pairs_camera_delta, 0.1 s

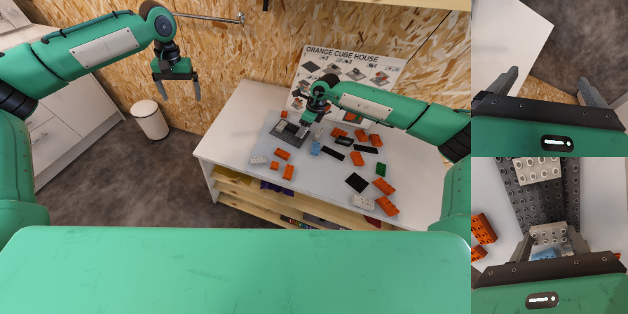R 304 -121 708, 0 56 83, 60 -66 45, 63. L -192 -216 560, 0 57 82, -100 -1 1, 110. Base. Camera 574, 0 -57 -82

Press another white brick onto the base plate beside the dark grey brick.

R: position x=+1 y=+3 z=+6 rotation rx=-0.1 ry=-0.3 rz=-0.4 grip=-10 | L: position x=+0 y=+0 z=+0 | base forward=+0 left=+0 turn_left=+0.0
